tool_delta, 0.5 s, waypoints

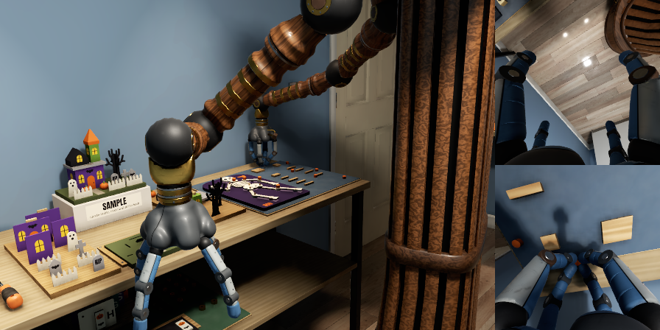R 50 534 2031, 0 100 0, -97 0 26, 10, tips 0 -15 178, 15 0 178, 1 15 178, -14 0 177. L -135 432 729, 0 100 0, 53 0 85, 195, tips 0 110 179, 110 0 179, 0 -110 179, -110 0 179. Base. Camera 559, -1 26 97, 100 4 0

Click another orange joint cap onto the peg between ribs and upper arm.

R515502466500500497490t500507497i491500495m499489494r508500495 L501501500 B500500500
